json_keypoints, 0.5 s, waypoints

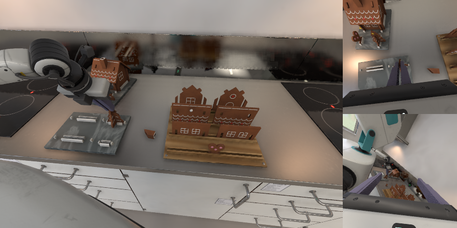R 234 -238 414, 36 93 -7, 88 -32 35, 128. L 405 417 98, 42 14 -90, 34 -94 1, 7. Base. Head 25 44. Camera 144 35 454, 64 31 -70, 43 -90 0
{"right": {"points": [189.9, -349.8, 422.0, 168.5, -214.8, 387.5, 298.8, -261.9, 439.6]}, "left": {"points": [354.6, 400.1, 205.9, 409.1, 404.7, 98.3, 400.0, 430.0, 98.1]}, "base": [0.0, 0.0, 0.000], "head": [0.443, 0.777]}

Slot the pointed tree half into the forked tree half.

{"right": {"points": [189.9, -349.8, 422.0, 168.5, -214.8, 387.5, 298.7, -262.0, 439.6]}, "left": {"points": [354.7, 399.8, 196.7, 411.0, 399.7, 89.2, 398.5, 434.3, 88.9]}, "base": [-0.2, 0.0, 0.000], "head": [0.442, 0.775]}
